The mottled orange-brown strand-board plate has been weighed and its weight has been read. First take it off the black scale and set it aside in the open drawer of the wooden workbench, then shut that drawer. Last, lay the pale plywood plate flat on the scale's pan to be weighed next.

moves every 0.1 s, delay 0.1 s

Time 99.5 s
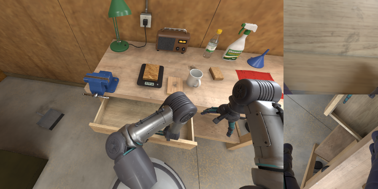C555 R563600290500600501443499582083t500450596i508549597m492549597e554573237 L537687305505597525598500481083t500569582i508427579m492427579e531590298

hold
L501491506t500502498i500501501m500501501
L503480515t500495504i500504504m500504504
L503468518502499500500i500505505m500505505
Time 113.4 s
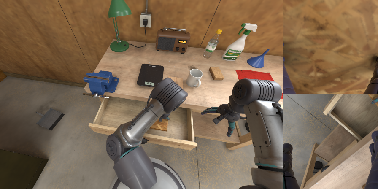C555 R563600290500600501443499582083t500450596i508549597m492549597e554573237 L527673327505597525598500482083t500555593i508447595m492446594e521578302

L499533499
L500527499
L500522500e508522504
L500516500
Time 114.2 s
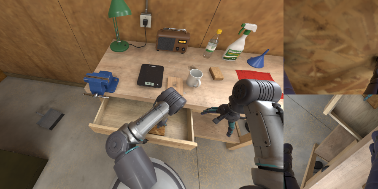C555 R563600290500600501443499582083t500450596i508549597m492549597e554573237 L526695327505597525598500482083t500555593i508447594m492446594e527599310

L500500500t500483507i500513505m500512505
Lt500494503i500504502m500504502
Lt500501500i500499500m500499500
hold
Lt500500499i500500499m500500499
Lt500499500i500500499m500500499
Lt500501498i500498498m500498498
Lt500507495i500493495m500493495
Lm500493495
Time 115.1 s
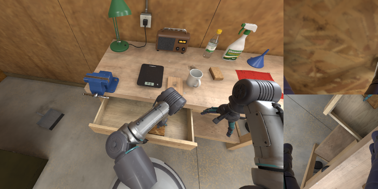C555 R563600290500600501443499582083t500450596i508549597m492549597e554573237 L526695327505597525598500482083t500558591i508444592m492443591e527599310

Lt500504497i500495497m500495497
L500498500m500498500
L500491500t500499500m500499500
L500482500
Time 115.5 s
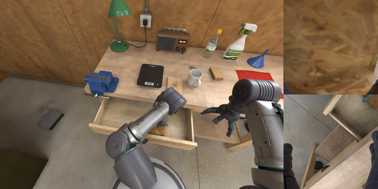C555 R563600290500600501443499582083t500450596i508549597m492549597e554573237 L527694327505597525598500482083t500563587i508438588m492437588e527598310

L500474500
L500469500
L500468500
L500470500
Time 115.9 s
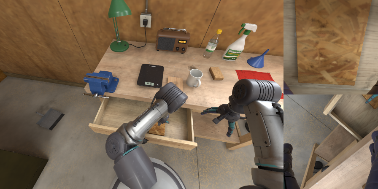C555 R563600290500600501443499582083t500450596i508549597m492549597e554573237 L527683327505597525598500481083t500563587i508438588m492438588e525588307

L500482500
L500494500
hold
hold
L506483494505500499500t500498501i500502501m500502501
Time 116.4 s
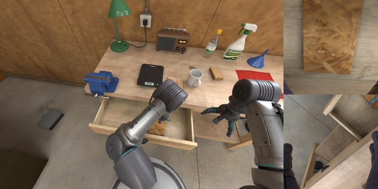C555 R563600290500600501443499582083t500450596i508549597m492549597e554573237 L527676327505597525598500482083t500563587i508438588m492438588e522581304

L512467487509500498500t500495504i500505504m500505504
L516463477511500498500t500492506i500508506m500508506
L516468470511500498500t500490507i500511507m500511507
L512481473507500499500t500489506i500512506m500512506
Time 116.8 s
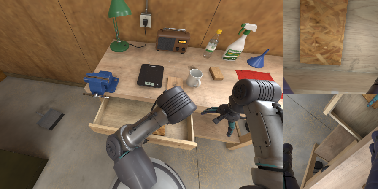C555 R563600290500600501443499582083t500450596i508549597m492549597e554573237 L531665321507593535598500481083t500559590i508441591m492441591e523573288

L508493480503500499500t500488503i500513503m500513503e498496477
L506498484502500499500t500490501i500512501m500512501e496496495
L504499484t500494500i500505500m500505500e495496497
L503500483501500500500i500503500m500503500e496498495
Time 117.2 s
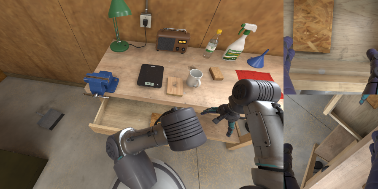C555 R563600290500600501443499582083t500450596i508549597m492549597e554573237 L535660312509590542598499481077t500545596i508456597m492456597e522571274

L504500484501500500500t500499500e498498494
L507499478502500500500t500498500e497498494
L512500462503500500500t500500501i500503500m500503500e497497497
L514503452504500499500t500492502i500508501m500508501e503502501
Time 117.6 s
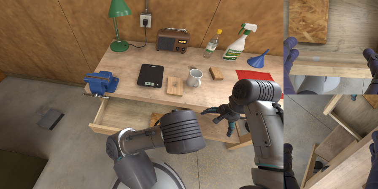C555 R563600290500600501443499582083t500450596i508549597m492549597e554573237 L538660304509589545598500481072t500542596i508459597m492459597e521569271

L514509452504500499500t500499500i500501500m500501500e512511500
L511520463505500499500i500498500m500498500e524525507
L506534481506499499500e534541520
L504539502508500498500e533548523
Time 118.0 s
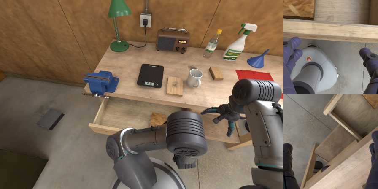C555 R563600290500600501443499582083t500450596i508549597m492549597e554573237 L543664285509586551598501481066t500539597i508462597m492462597e526575273

L505531522512500497500e523543522
L507519535516500496500e514535523
L508510543518500496500e507529526
L509509551519501496500i500503501e503528529
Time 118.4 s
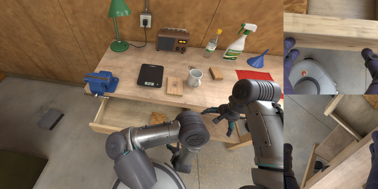C554 R563600290500600501443499582083t500450596i508549597m492549597e554573238 L546677292512575565598500482071t500541596i508457596m492460597e537593283

R500500502 L508510550519501497500i500505502e501531528
L508512545519502497500i500508503e499534526
L508514543519502496500i500509503e497537523
L507516543519501496500i500512504e495537516
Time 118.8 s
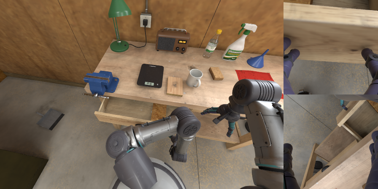C555 R563600290500600501443499582083t500450596i508549597m492549597e554573237 L549681311515553583598501482073t500541596i508452594m492460597e538607294

R500500502 L507517543519501496500i500514504e496536508
L508516542518501496500i500511504
L508516542517501496500t500493501i500512503m500505500
L508514541515502497500t500485502i500515503m500510501
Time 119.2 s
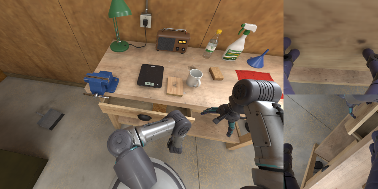C555 R563600290500600501443499582083t500450596i508549597m492549597e554573237 L552688328517527595598500482074t500542596i508454595m492460597e536623298

L508509540511501498500t500479501i500519503m500515501
L507505538506501499500t500483500i500517502m500510500
L506503535503500500500t500492500i500511501m500503500
L506501533t500502500i500506501m500496500
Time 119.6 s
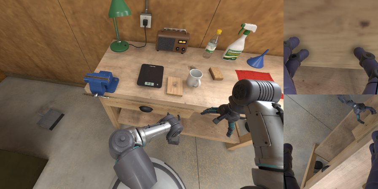C555 R563600290500600501443499582083t500450596i508549597m492549597e554573237 L555692343519509598598500481051t500529597i508462597m492472598e532635300

L506500531t500508500i500503500m500493500
L506500529499501500500t500510501i500501501m500493500
L505500524t500509500i500499500m500494499
L504500517t500506500m500495500
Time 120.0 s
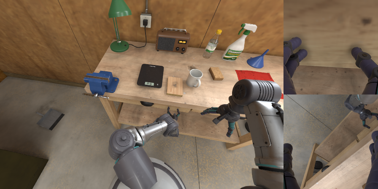C555 R563600290500600501443499582083t500450596i508549597m492549597e554572237 L557693355518508598598500482054t500531597i508463597m492468598e528639303

L502499510t500504499m500497499
L501499507t500507499i500498501m500495500
Lm500494499
Lt500506499i500497501m500494499
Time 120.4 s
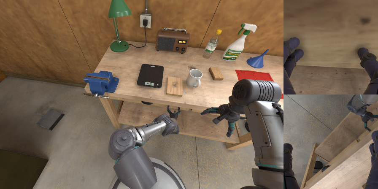C555 R563600290500600501443499582083t500450596i508549597m492549597e554573237 L558693358518508598598501482063t500537597i508461596m492464597e527641304

L500500501500500500500t500501499m500495499
Lt500499500i500497501m500499500
Lm500501500
hold
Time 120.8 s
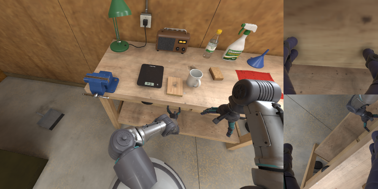C555 R563600290500600501443499582083t500450596i508549597m492549597e554573237 L558693357517508598598501483072t500542596i508459597m492458596e527641303

L500499501i500501500
Lt500501500i500501500m500499500
L499498494499500500500t500504500i500496500m500496500
L497497481498500500500t500508500i500492500m500492500
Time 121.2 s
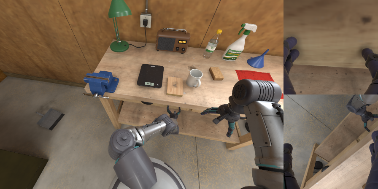C555 R563600290500600501443499582083t500450596i508549597m492549597e554572237 L558693357518508598598501482071t500541596i508459597m492459596e527641303

L494497469496501501500t500510499i500490499m500490499
L493495461495501501500t500511497i500490497m500489497
L492489458494500501500t500511495i500490495m500490495
L491480459493500501500t500511493i500489493m500489493
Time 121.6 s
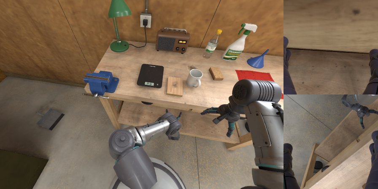C555 R563600290500600501443499582083t500450596i508549597m492549597e554572237 L556692345518513597598500481083t500552595i508449596m492449596e532633301

L492468470491500501500t500510493i500490493m500490493
L494457485489500502500
L496451494488500503500
L497449499488500503500
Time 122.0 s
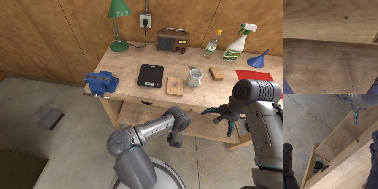C555 R563600290500600501443499582083t500450596i508549597m492549597e554573237 L553679332518527595598500481083t500563588i508438589m492438589e535614301

L497449501489500502500i500499499
L497448502489500502500t500500499
L498449506489500502500
L499451513489500502500
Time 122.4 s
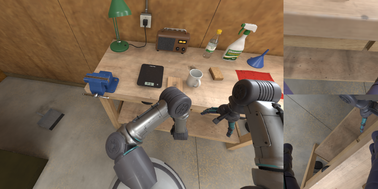C555 R563600290500600501443499582083t500450596i508549597m492549597e554573237 L551657332517543588598500481083t500565587i508436587m492436587e525587305

L500455522490500502500
L502459530492500502500
L502465537494500501500
L503471541495500501500
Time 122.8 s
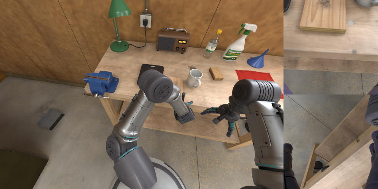C555 R563600290500600501443499582083t500450596i508549597m492549597e554573237 L551637341516557581598500481083t500564586i508436587m492436587e507572308

L502476540496500501500
L502479536496500501500
L502483529497501501500
L502487523498501501500
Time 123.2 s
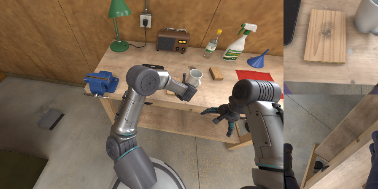C555 R563600290500600501443499582083t500450596i508549597m492549597e554573237 L552626358515563576598500481083t500564586i508436587m492436587e499572313

L501492515
L500496506
hold
hold
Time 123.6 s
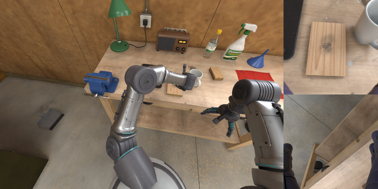C555 R563600290500600501443499582083t500450596i508549597m492549597e554573237 L553622365515565575598500480083t500564586i508436587m492436587e498573315

L500502500499500500500
L500508501495500501500
L501516503490499502500
L501522504487499503500
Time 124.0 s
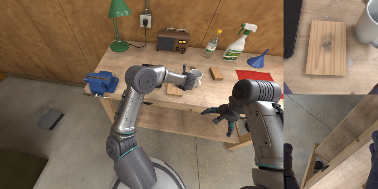C555 R563600290500600501443499582083t500450596i508549597m492549597e554573237 L553624365515567573598500480083t500564586i508436587m492436587e498574316

L500526505484500503500
L500528506483500503500
L500529506482499503500
L501529505483499503500
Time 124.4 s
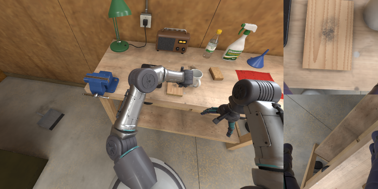C555 R563600290500600501443499582083t500450596i508549597m492549597e554572237 L553635367511582556598500481083t500564586i508436587m492436587e500582322

L501528505485500503500
L500528504489500502500
L500527502493500501500
L500522500
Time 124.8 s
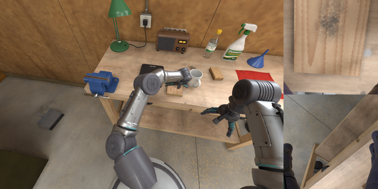C555 R563600290500600501443499582083t500450596i508549597m492549597e554572237 L553648369507593536598500482083t500564586i508436587m492436587e504593326

L500515499
L500508500
hold
hold
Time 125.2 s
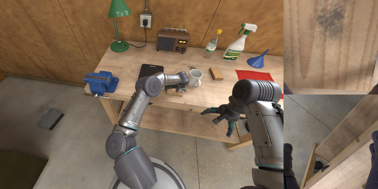C555 R563600290500600501443499582083t500450596i508549597m492549597e554573237 L553656369506594533598500481083t500564586i508436587m492436587e506597327

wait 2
Lt500498502i500501501m500502502
Lt500495504i500505503m500505504
Lt500492506i500508505m500509506
Li500510507m500505504
Li500504503m500506504
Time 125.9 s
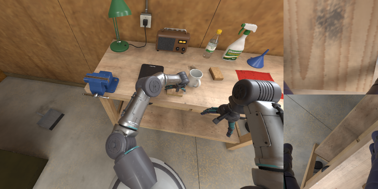C555 R563600290500600501443499582083t500450596i508549597m492549597e554573237 L553656369506594534598500481083t500560589i508439590m492440591e506597327

Lt500495503i500504503m500501500
Lt500498501i500502501m500505502
Lt500491504i500507503m500509504
Lt500484506i500513505m500515506
Lt500481506i500515505m500516506
L499500499t500481506i500515505m500517506
L497499498
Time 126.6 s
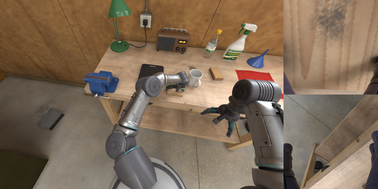C555 R563600290500600501443499582083t500450596i508549597m492549597e554573237 L553655369506594534598500481083t500554593i508446594m492445593e506597327

L495499496
L494499494m500515506
L494499494
L496500496
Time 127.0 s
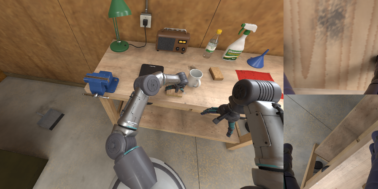C555 R563600290500600501443499582083t500450596i508549597m492549597e554572237 L552655367507594534598500481083t500554593i508446594m492445593e504595327

hold
Lt500484506i500512505m500514506
Lt500485505m500513505
Lt500489504i500508503m500509504
Lt500496501i500503501m500503501
Lt500501500i500500499m500500499
Li500499500m500499500
Lt500501500i500499500m500499500
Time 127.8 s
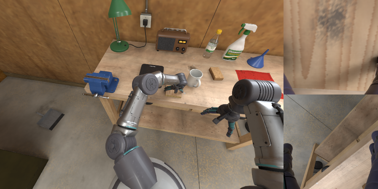C555 R563600290500600501443499582083t500450596i508549597m492549597e554572237 L551655366506594534598500482083t500556592i508445593m492444592e503595327

Li500499500m500499500
Lt500502498i500498498m500498498
Lt500507494i500494495m500494495
hold
Lt500504497i500495497m500496497
L501499502499500500500i500498499m500499500
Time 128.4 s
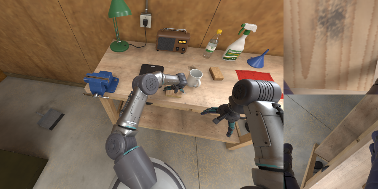C555 R563600290500600501443499582083t500450596i508549597m492549597e554573237 L551655366506594534598500482083t500562588i508440590m492438589e503595328

L502500510497500501500t500500501
L504501518496500501500m500501501
L504501520495500501500
L503501517496500501500
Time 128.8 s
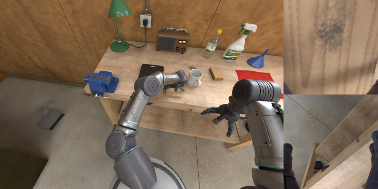C555 R563600290500600501443499582083t500450596i508549597m492549597e554573237 L552655371505595530598500482083t500563587i508438588m492437588e505599328

L501500509498500500500
hold
hold
hold
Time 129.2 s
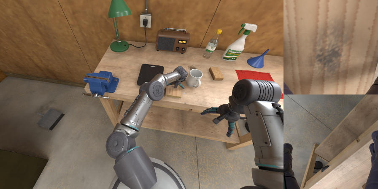C555 R563600290500600501443499582083t500450596i508549597m492549597e554573237 L552656375505596526598500482083t500563588i508438588m492438589e510605327

Lt500499500i500502501m500502501
Lt500496503i500505504m500505504
Lt500492505i500508506m500508506
Lt500490507i500510507m500511507
Lt500489506i500512506m500512505
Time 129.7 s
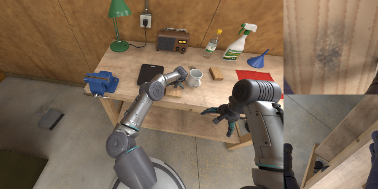C555 R563600290500600501443499582083t500450596i508549597m492549597e554573237 L552656375505596526598500482083t500558591i508443592m492442592e510605327

Lt500494503i500503501m500505502
Lt500492503i500506502m500508503
Lt500485506i500512504m500513505
Lt500480507i500517506m500518507
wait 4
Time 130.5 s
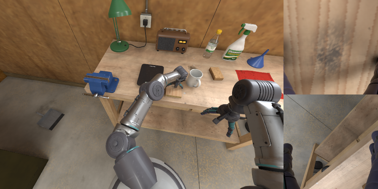C555 R563600290500600501443499582083t500450596i508549597m492549597e554572237 L552655375505596526598500482083t500555593i508446594m492445594e510605327

hold
L500496499
L500490499
L499484499
L498480498
L498479497
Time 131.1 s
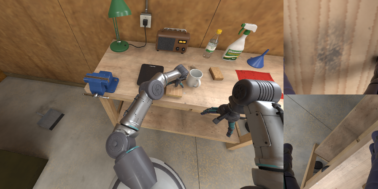C555 R563600290500600501443499582083t500450596i508549597m492549597e554572237 L552652375505596526598500482083t500555593i508447594m492446594e509603327

L498481497
L499488499
hold
hold
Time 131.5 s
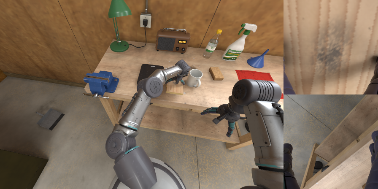C555 R563600290500600501443499582083t500450596i508549597m492549597e554573237 L551645374505596526598500482083t500555593i508447594m492446594e507598327

L500499499
hold
hold
L490499505
L479499510
